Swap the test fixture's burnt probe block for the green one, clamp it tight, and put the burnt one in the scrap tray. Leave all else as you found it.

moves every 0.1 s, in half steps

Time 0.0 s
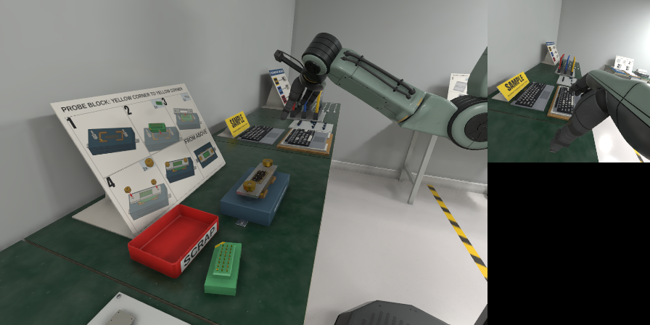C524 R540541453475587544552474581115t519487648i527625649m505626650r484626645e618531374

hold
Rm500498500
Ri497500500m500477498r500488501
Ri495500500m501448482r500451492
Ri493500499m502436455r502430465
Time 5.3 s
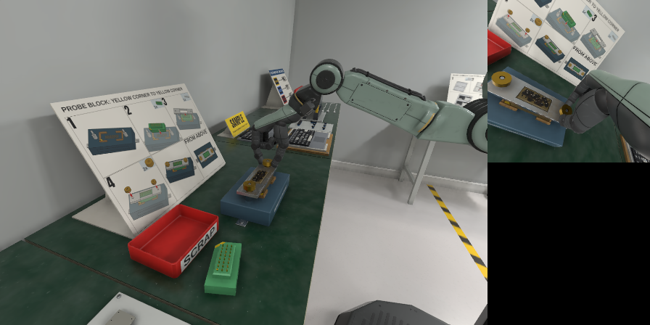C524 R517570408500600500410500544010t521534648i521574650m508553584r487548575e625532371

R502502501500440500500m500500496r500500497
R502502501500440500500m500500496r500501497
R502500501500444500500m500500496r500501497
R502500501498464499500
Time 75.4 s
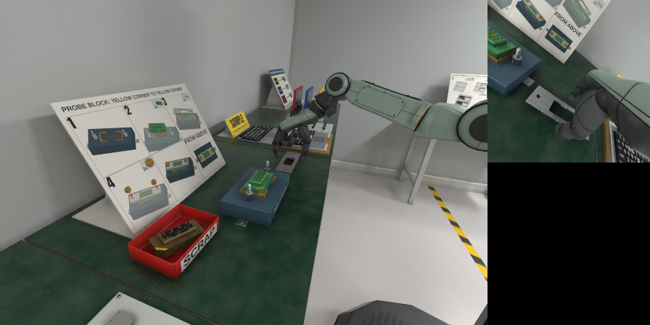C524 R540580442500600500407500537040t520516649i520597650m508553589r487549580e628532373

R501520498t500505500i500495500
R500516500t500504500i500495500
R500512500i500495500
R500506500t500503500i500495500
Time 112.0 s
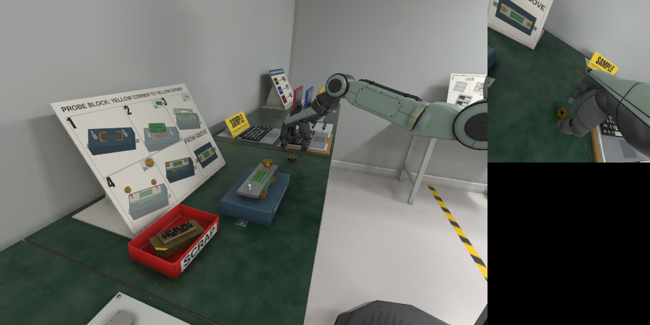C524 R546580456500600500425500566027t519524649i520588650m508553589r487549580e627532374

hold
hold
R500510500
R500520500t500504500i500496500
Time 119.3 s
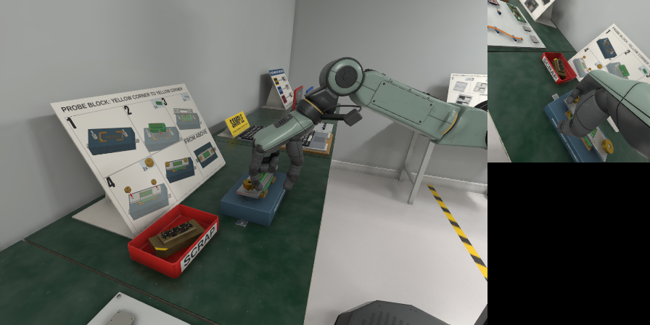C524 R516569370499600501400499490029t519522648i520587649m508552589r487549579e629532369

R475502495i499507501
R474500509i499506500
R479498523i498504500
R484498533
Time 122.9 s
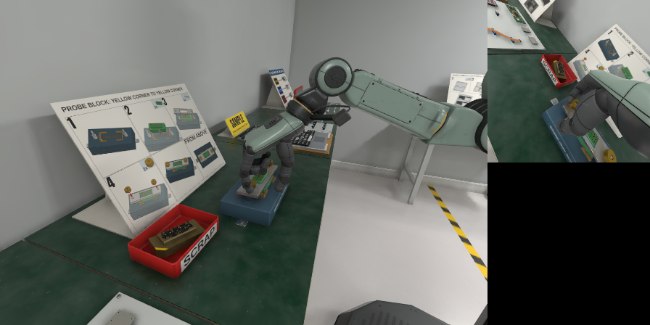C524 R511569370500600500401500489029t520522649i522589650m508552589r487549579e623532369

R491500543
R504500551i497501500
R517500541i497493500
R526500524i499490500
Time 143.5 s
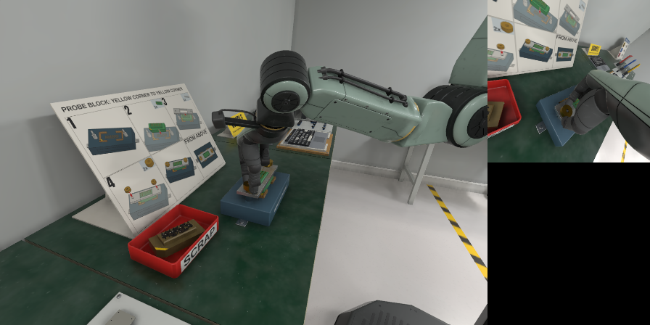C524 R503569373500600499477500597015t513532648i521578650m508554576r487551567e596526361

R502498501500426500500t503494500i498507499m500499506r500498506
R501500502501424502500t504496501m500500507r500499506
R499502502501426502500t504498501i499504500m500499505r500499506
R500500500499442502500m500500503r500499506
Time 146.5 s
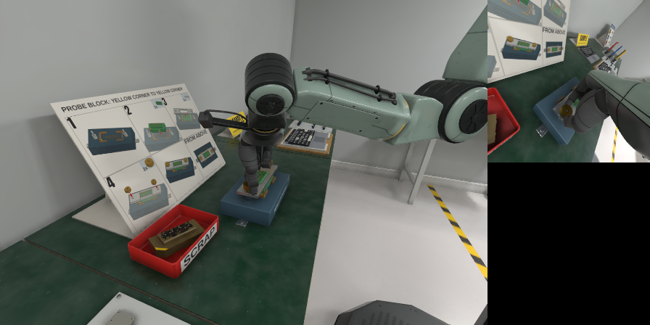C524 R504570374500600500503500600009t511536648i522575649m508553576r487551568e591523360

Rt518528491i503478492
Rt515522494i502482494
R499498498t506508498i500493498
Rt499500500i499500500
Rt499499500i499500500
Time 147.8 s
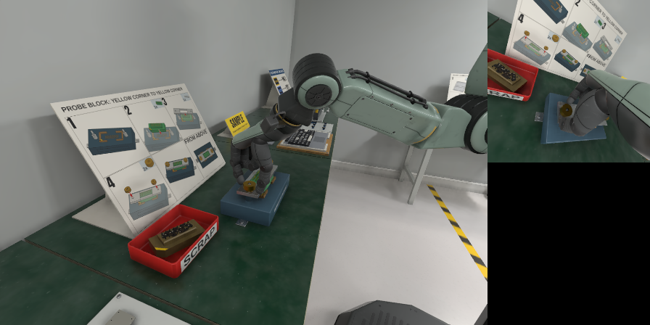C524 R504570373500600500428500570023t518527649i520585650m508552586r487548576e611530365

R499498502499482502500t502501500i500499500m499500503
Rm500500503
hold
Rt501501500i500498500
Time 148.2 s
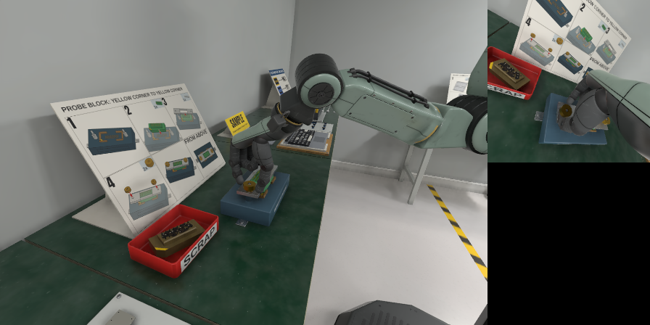C524 R503570374500600500426500567022t519528648i520585650m508552589r487549579e613531366

Rt500504500i500495500
Rt500504500
R501502498t500504500i500495500
R499504498t500504500i500495500
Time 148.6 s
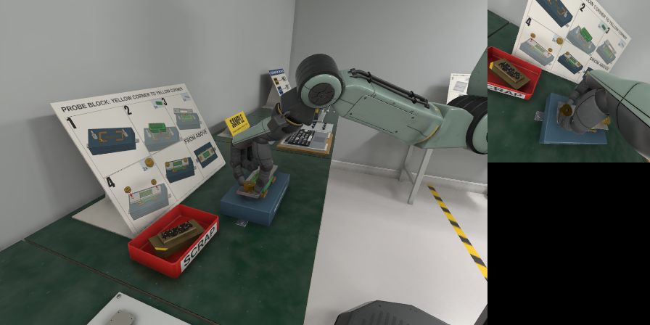C524 R503570373500600500426500567015t519532649i520580650m508552590r487549579e613531366

Rt500504500i500495500
Rt500499500i500499500
Rt501509498i501490497m500500499r500500499
Rt502519495i503480494m500500496r500500496
Rt503522494i504478493
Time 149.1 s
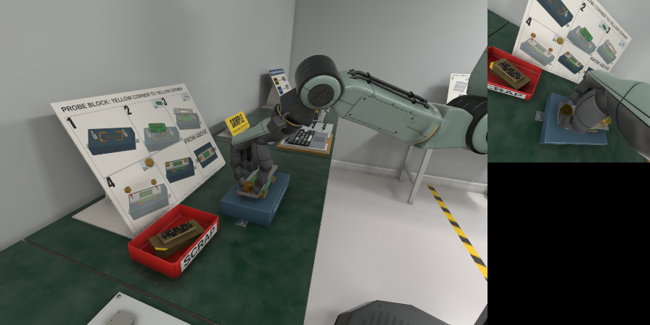C524 R503570373500600500426500567011t519534648i521577650m508552587r487549577e613531366

Rt502514496i502486496m500500496r500500496
R502500501500502500500t503517495i503484495m500500496r500500497
R500500500500524500500m500500496r500500497
R500500500500550500500t503520494i503480493m500500496r500501497
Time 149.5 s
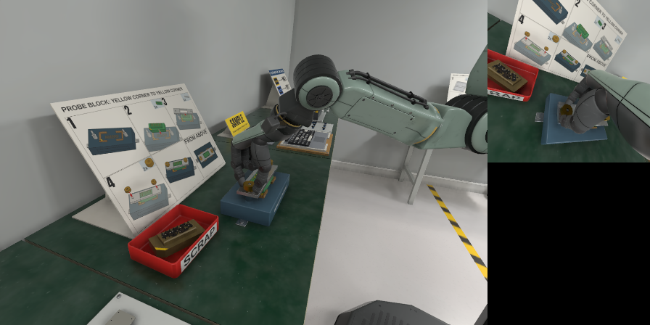C524 R503570373499600499435500576011t518534648i522577650m508552582r487549573e611530366

R500500500501562498500t504521494i503479493m500500496r500501497
R500500500501564498500t506524492i502477491m500500496r500501497
R502500501501566498500t509526492i503475491m500500496r500501497
R504500501501564498500m500501497
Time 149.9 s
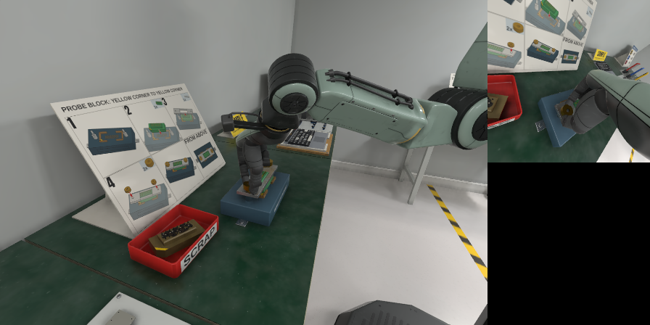C524 R503570374499600500479500598009t515535648i522575649m508552577r487550569e600527362

R500498500501552498500t509525492r500501498
R501498498501540498500
R501498498501524498500t513525492m500501500r500501499
hold
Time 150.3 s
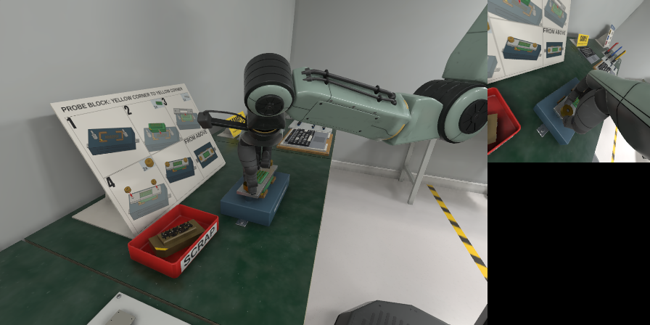C524 R503570374500600501503499600009t512536647i524574650m508554576r487551567e591523360

Rt516525492
R502498501500500500500
hold
Rt517525491
hold
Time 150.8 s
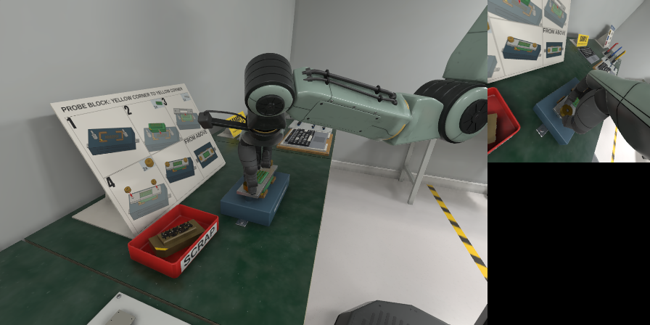C524 R503570374500600501502499600010t514535647i524575650m508554576r487552567e591523360

Rt518526491
Rt512518495i500483494
Rt503506499i500495499
R500496500t499500500i501500500
R501496498i501501500
R501496498500494500500t501500500
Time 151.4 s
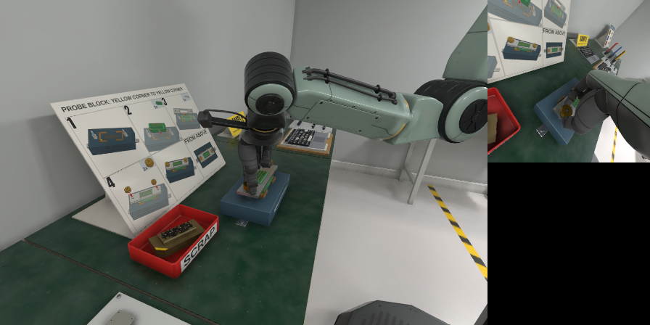C524 R503570373500600501502499600013t513534648i524577650m508554576r487552567e591523360

R500496500500466500500t501499500i499500500
R500498500500438500500t500497500i499502500
R502500501500426500500t502493500i498507499m500499504r500498504
R502500501500424500500t504494501i497508500m500498508r500497507
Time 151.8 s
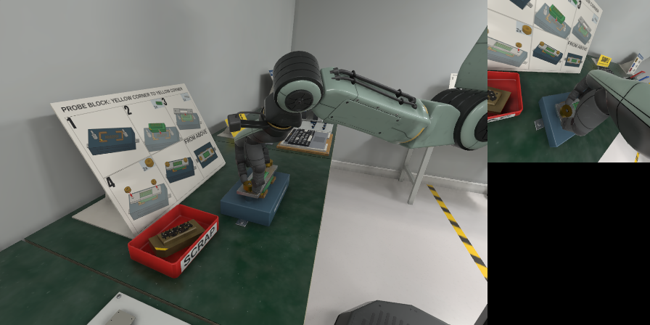C524 R503569373501600501457500590019t514529648i522582650m508553578r487550569e601527362

R502502501500424500500t505497501i498505500m500498509r500498509
R502502501499432502500i498501501m499500507r500499507
R502500501499458502500t502500500i499500500m499500505r500500505
Rm500500503r500500503
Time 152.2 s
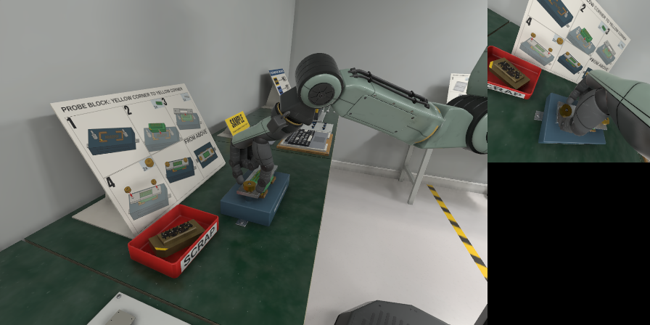C524 R504569374500600501425500567022t518527648i520585650m508552587r487549578e612530366

Rt501500500m500500503
hold
R499496502499500502500t501498500i500502500
R500480500499498502500t500494500i499506500
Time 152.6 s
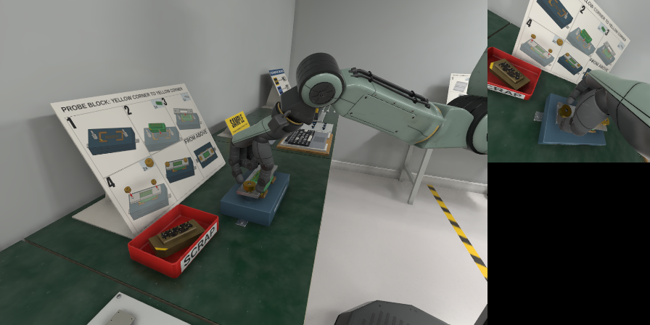C524 R503568374499600501425499566024t519526648i520586650m508552590r487549579e613531366

R502464499501494502500t500491500i499509500
R507452498503482509500t500489500i499510500
R511448497506472514500t500489500i500510500
R513446498508470517500t500489500i500511500
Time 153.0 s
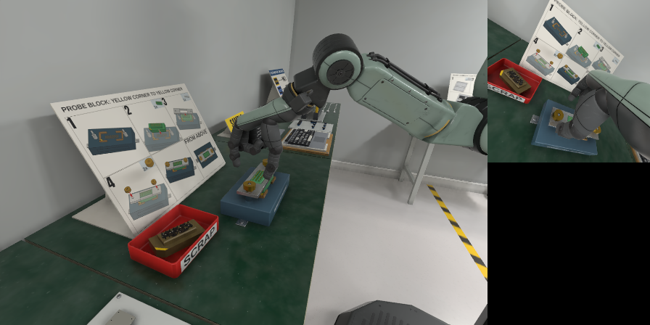C524 R505558373491600504416491554043t519513649i519599650m508552590r487549579e617531367

R514444496508468517500t500489500i500510500
R512446495508468517500
R511446497508468517500
R511446497506468516500t500499500
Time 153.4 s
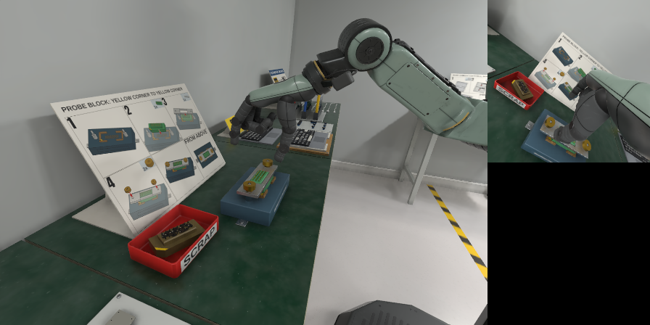C524 R507545372477597506408477531056t519505649i519607650m508552590r487549579e626532368

R513448498506470516500
R513452498506472516500
R511462499504476514500
R504478499
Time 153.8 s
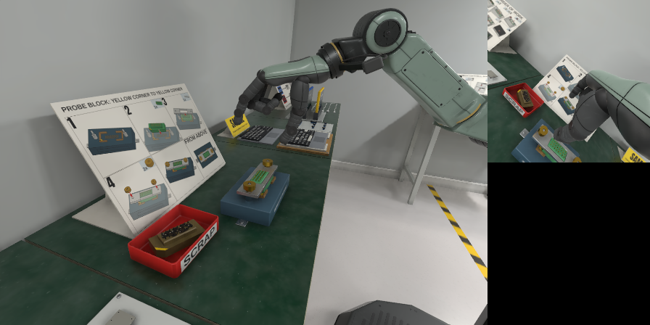C524 R509535372466594504407466512056t519504649i519607650m508552590r487549579e632532368

R501494498499496502500
hold
hold
hold
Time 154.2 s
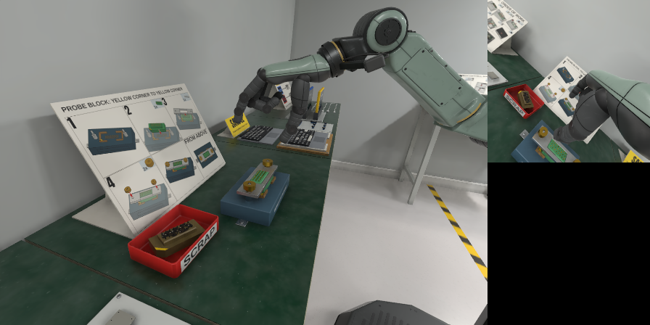C524 R509535371466594504407466511056t519504649i519607650m508552590r487549579e633532368

hold
hold
hold
hold
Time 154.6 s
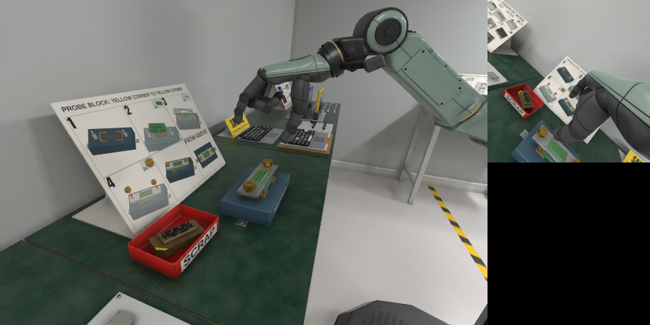C524 R509535371466594504407466511056t519504649i519607650m508552590r487549579e633532368

hold
hold
hold
hold
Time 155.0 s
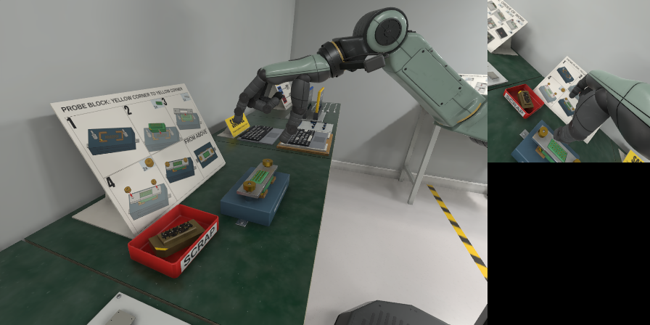C524 R509535371466594504407466511056t519504649i519607650m508552590r487549579e633532368

done
